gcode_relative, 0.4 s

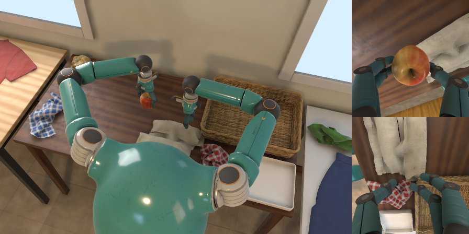R 414 -16 933, 0 0 -100, 100 1 0, 37, tips 0 -38 146, 12 28 147, -12 5 147. L 474 202 926, 0 0 -100, -54 -84 0, 66, tips 0 43 145, 12 -40 147, -12 -39 146. Base. Camera -362 -167 2050, 56 15 -81, 28 -96 2

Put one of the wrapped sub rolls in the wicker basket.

T1 G91 G1 X0.0 Y0.0 Z0.0 A0.0 B0.0 C0.0 S25.5
T1 M100 (thumb) 0.0 5.1 0.1
T1 M100 (index) 0.0 -5.2 -0.1
T2 G91 G1 X0.0 Y0.0 Z0.0 A0.0 B0.0 C0.0 S50.9
